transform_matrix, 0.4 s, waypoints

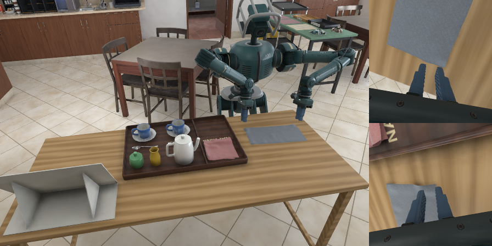R 333 -126 64, 30 -8 -95, -95 -9 -29, 19. L 373 190 64, 24 -14 -96, -97 -8 -23, 19. Base. Camera 1495 -584 863, -83 8 -56, 12 99 -4
right matrix: 0.062 -0.952 0.299 0.333 -0.993 -0.089 -0.077 -0.126 0.100 -0.292 -0.951 0.064; gripper: 0.019
left matrix: 0.048 -0.970 0.237 0.373 -0.987 -0.083 -0.140 0.190 0.155 -0.227 -0.962 0.064; gripper: 0.019
base: 0.000 0.000 0.000

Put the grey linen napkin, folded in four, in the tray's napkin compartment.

right matrix: 0.265 -0.922 0.282 0.334 -0.960 -0.280 -0.014 -0.110 0.092 -0.267 -0.959 0.071; gripper: 0.023
left matrix: 0.274 -0.949 0.154 0.396 -0.959 -0.281 -0.027 0.173 0.069 -0.140 -0.988 0.071; gripper: 0.023
